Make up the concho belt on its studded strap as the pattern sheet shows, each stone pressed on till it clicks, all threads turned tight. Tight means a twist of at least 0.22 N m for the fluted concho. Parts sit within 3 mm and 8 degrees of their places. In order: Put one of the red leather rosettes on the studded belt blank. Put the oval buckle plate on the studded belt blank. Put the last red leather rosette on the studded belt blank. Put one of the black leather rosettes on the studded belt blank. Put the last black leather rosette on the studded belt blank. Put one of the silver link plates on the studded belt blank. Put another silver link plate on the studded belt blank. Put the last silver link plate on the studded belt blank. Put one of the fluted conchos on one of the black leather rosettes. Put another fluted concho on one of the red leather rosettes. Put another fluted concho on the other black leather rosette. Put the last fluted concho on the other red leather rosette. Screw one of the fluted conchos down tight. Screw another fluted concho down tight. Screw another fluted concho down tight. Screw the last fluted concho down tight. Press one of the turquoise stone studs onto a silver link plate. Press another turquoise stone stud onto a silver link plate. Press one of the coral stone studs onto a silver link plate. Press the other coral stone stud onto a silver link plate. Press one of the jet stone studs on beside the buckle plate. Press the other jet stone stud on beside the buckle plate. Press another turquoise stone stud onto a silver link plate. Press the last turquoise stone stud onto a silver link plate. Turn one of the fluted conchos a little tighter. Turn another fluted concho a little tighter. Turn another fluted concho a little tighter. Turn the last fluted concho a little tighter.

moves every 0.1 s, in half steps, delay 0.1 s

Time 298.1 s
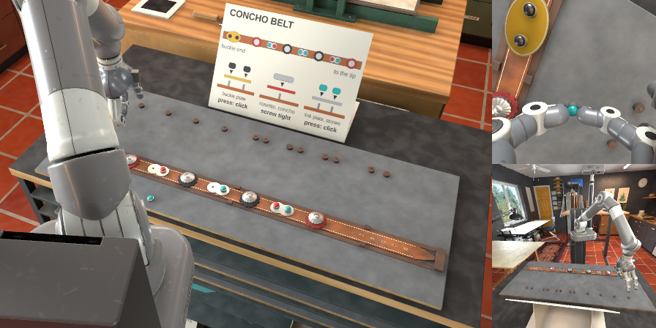C547 R421725503500600501502499600008t500482658i530597675m500513660r470599675e427591428

R575500394497528501500e524448453
R570506402498528499500e524460463
R560516417498526499500e520474477
R545524436498522499500
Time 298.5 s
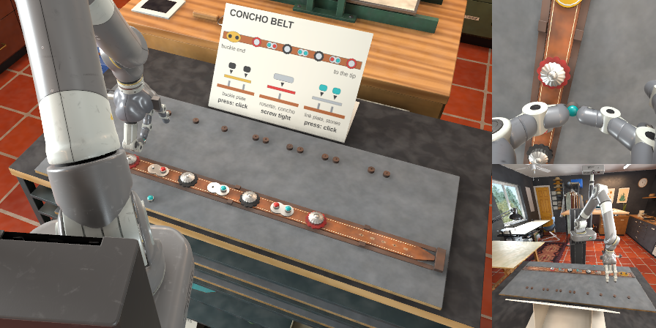C547 R437726480500600501524499597007t500482658i530595676m500513660r470597676e433579418

R532526456498516499500
R519518474498510499500
R507508490
R501502498
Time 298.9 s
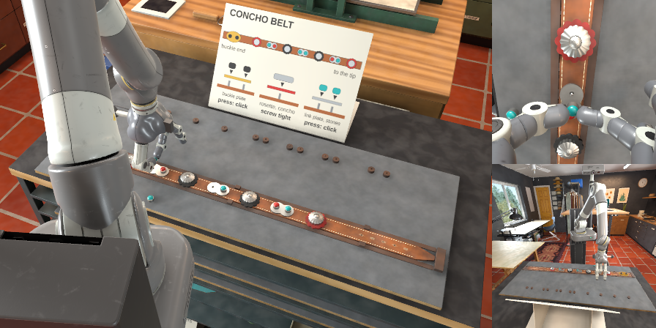C547 R445730469500600501536499593008t500482658i530595676m500513660r470597676e436578417

hold
hold
R493506503
R487510506
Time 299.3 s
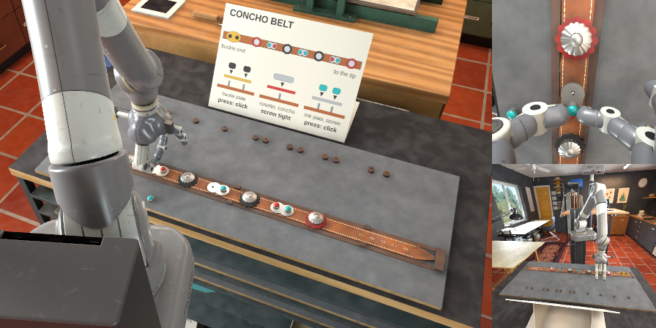C547 R445731469500600500536500593008t500482658i530595676m500513660r470597676e436578417

R487514506
R492514502
R497512501
R499510502
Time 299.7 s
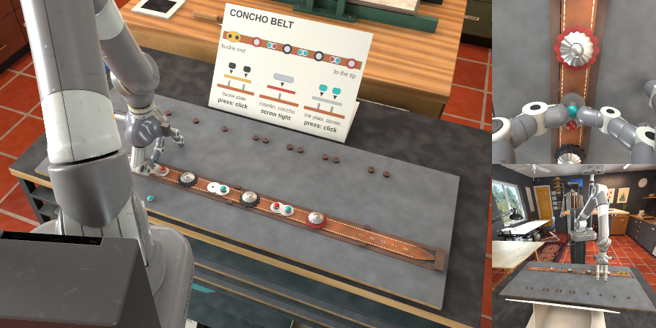C547 R442734470501600500536500593008t500482658i530595676m500513660r470597676e434580419

R500510500
R500512500
hold
R500502500
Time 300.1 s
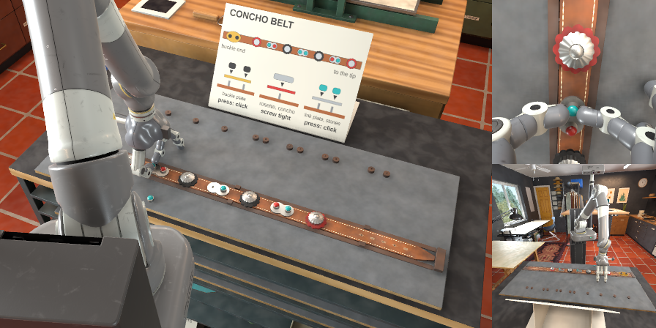C547 R442736470500600500536500593008t500482658i530595676m500513660r470597676e434581421

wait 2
R500508500
R500512500
R500516500
R500518500
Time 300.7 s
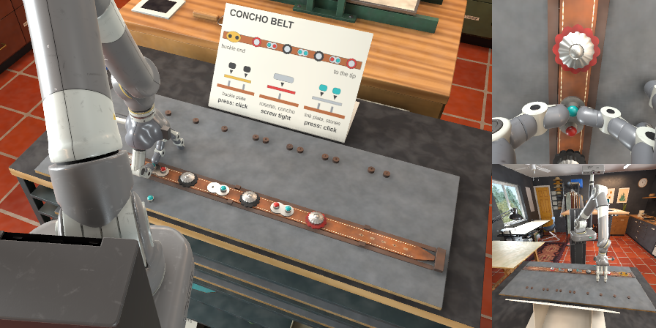C547 R442736470500600501536499593008t500482658i530595676m500513660r470597676e434581421

R500518500
R500520500
hold
hold
